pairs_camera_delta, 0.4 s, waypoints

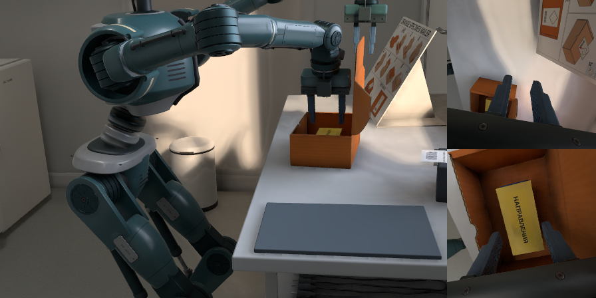R 251 -76 1418, 11 86 50, 95 5 -30, 58. L 387 -275 1618, -1 98 20, 95 7 -30, 28. Base. Camera 1296, -5 -95 -30

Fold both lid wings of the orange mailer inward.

R: position x=-27 y=-77 z=-134 rotation rx=-6.7 ry=-0.7 rz=+3.5 grip=-22 | L: position x=-5 y=+6 z=-19 | base forward=+0 left=+0 turn_left=+0.0
